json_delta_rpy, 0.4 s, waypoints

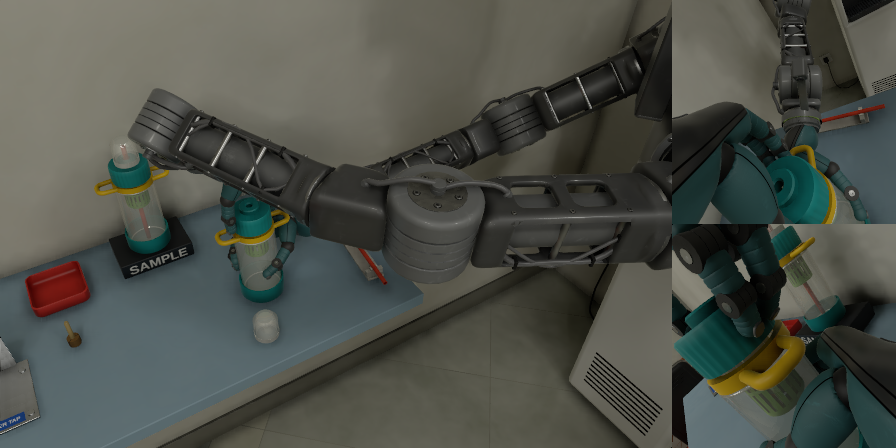R 629 312 71, 6 93 -35, 100 -7 0, 47, tips 14 13 123, 21 73 125, 4 77 125, -12 80 121. L 628 291 167, -2 0 -100, 27 96 0, 62, tips 15 -2 125, 24 -78 126, 6 -79 125, -10 -43 56. Base. Camera 231 874 727, 31 -70 -65, -92 -40 0

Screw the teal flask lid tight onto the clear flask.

{"right": {"position": {"x": -0.7, "y": -0.8, "z": -0.8}, "rotation": {"roll": 0.0, "pitch": -0.4, "yaw": -0.2}, "grip": 0.33, "thumb": {"thumb_x": -3.0, "thumb_y": 27.2, "thumb_z": -4.9}, "index": {"index_x": -0.5, "index_y": -16.9, "index_z": -3.7}, "middle": {"middle_x": 0.3, "middle_y": -10.5, "middle_z": -2.8}, "ring": {"ring_x": 0.5, "ring_y": -5.7, "ring_z": -0.8}}, "left": {"position": {"x": 0.6, "y": -0.1, "z": -4.1}, "rotation": {"roll": 0.3, "pitch": 0.0, "yaw": 46.1}, "grip": 0.74, "thumb": {"thumb_x": -0.4, "thumb_y": -2.9, "thumb_z": 0.0}, "index": {"index_x": -0.6, "index_y": -12.2, "index_z": 0.2}, "middle": {"middle_x": 0.0, "middle_y": -9.7, "middle_z": 0.2}, "ring": {"ring_x": 0.0, "ring_y": 2.0, "ring_z": 8.8}}, "base": {"forward": -0.1, "left": 0.1, "turn_left": 0.0}}
